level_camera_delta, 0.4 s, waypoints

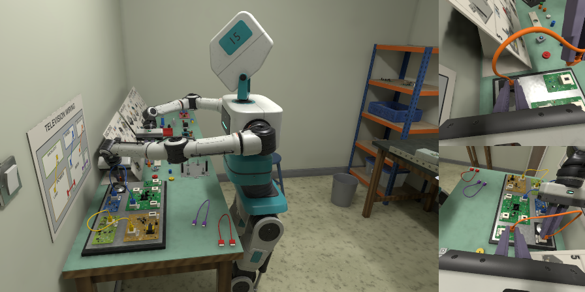R -322 584 1242, 9 74 -67, -99 -1 -15, 13. L -447 648 1190, -9 82 57, 99 0 16, 13. Base. Camera 1565, 1 37 93, 100 -2 0

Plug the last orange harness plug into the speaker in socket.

R499501500500500500487 L501516496498501499487
